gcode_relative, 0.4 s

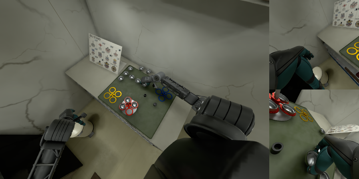R 423 -463 885, 9 -14 -99, 90 44 2, 33, tips 15 13 124, 15 77 125, 7 44 72, -10 40 64. L 527 102 1107, 0 0 -100, -100 0 0, 96, tips 15 12 123, 21 -106 124, 4 -106 125, -13 -107 122. Base. Camera 201 -48 1673, 29 -35 -89, -76 -65 0

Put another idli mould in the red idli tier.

T1 G91 G1 X-22.3 Y55.9 Z28.0 A-0.1 B-0.1 C5.0 S17.8
T1 M100 (thumb) 0.1 3.3 -0.2
T1 M100 (index) 0.4 -3.7 -1.1
T1 M100 (middle) 0.0 0.1 -3.8
T1 M100 (ring) 0.0 0.0 -1.7
